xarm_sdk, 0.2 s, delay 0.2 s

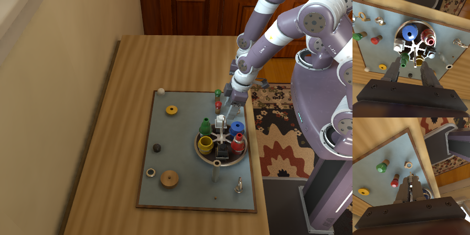R 318 -197 931, 5 16 -99, -97 26 0, 12. L 375 -6 1008, 19 0 -98, -2 100 -1, 53. Base. Camera 506 795 1873, 5 -66 -75, -100 -5 -3
right.set_servo_cartesian([318.2, -197.5, 931.1, -179.9, 9.7, -105.2])
right.set_gripper_position(111)
left.set_servo_cartesian([375.3, -6.1, 1007.5, -179.7, 11.2, -178.6])
left.set_gripper_position(476)
base.move(0.0, 0.0, 0.0)

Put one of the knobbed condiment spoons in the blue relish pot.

right.set_servo_cartesian([323.1, -147.0, 954.0, -180.1, 9.8, -105.2])
right.set_gripper_position(3)
left.set_servo_cartesian([475.7, 47.4, 1005.0, -180.3, 13.4, -174.3])
base.move(0.0, -0.1, 0.0)
